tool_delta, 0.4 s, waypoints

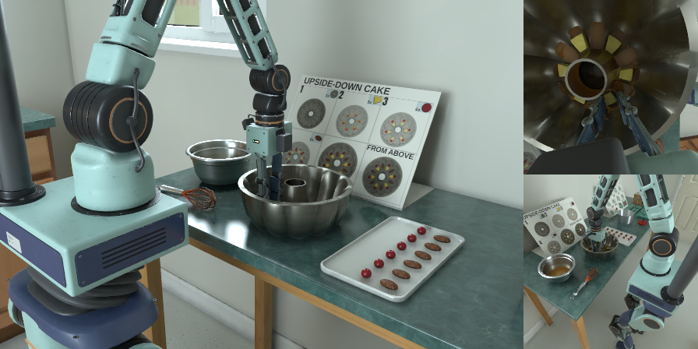R 20 436 1035, 1 100 0, -62 0 -79, 28. Base. Camera 473, 0 34 94, 100 0 0

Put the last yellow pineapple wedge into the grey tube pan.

R500500486499500501500 B500500500
